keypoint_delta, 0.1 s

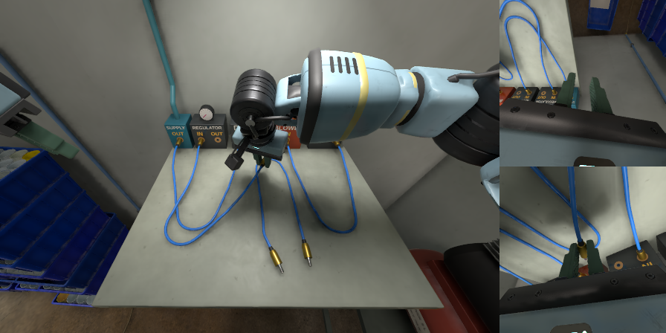R 38 314 328, 15 94 30, -91 1 40, 15. L -327 183 224, 10 96 28, -95 1 30, 25. Base. Head 0 45. Camera 378, 0 71 70, 100 0 0

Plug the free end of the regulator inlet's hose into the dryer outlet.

R495506541468498522491498500 L500500500 B500500500
